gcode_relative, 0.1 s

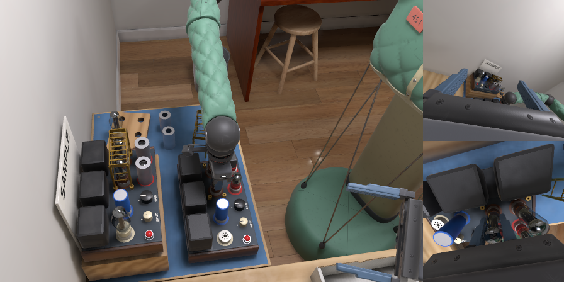R 736 -18 106, 1 0 -100, -29 -96 0, 29. L 733 369 519, 74 -66 -12, -58 -71 40, 110. Base. Camera 1064 509 1061, -31 -54 -78, -89 45 4

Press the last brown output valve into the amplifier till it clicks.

T1 G91 G1 X0.0 Y0.0 Z0.0 A0.0 B0.0 C0.0 S18.0
T2 G91 G1 X-0.1 Y0.4 Z0.1
